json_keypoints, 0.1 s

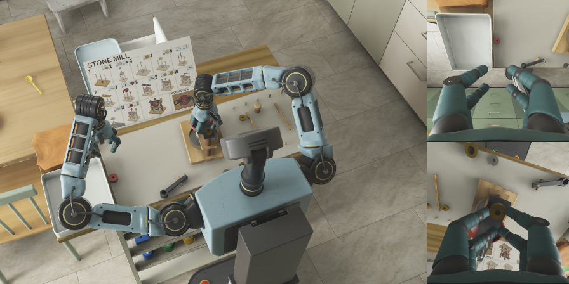R 429 -1 194, 0 0 -100, -27 96 0, 23, tips 18 -20 132, 19 19 131, -19 7 127, -19 -8 127. L 403 360 300, 0 -1 -100, 0 -100 1, 31, tips 19 23 131, 19 -24 131, -19 -24 131, -19 24 131. Base. Camera -532 362 1649, 51 -21 -83, -37 -93 1
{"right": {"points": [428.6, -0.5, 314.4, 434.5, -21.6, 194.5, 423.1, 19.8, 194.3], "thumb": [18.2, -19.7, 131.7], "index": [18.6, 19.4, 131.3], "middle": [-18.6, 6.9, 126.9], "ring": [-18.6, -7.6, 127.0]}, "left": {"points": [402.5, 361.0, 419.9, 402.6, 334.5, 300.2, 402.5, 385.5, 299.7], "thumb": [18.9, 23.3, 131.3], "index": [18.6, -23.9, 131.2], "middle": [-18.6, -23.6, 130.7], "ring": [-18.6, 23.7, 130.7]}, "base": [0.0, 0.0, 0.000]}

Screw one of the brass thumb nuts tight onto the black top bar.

{"right": {"points": [423.2, 7.4, 314.0, 441.6, -10.5, 194.1, 405.2, 24.5, 193.9], "thumb": [18.2, -24.4, 131.7], "index": [18.6, 24.4, 131.2], "middle": [-18.6, 13.9, 127.9], "ring": [-18.6, -14.1, 127.9]}, "left": {"points": [402.8, 361.1, 419.8, 402.9, 334.2, 300.0, 402.8, 385.8, 299.6], "thumb": [18.9, 23.5, 131.3], "index": [18.6, -24.3, 131.3], "middle": [-18.6, -23.9, 130.8], "ring": [-18.6, 24.1, 130.8]}}
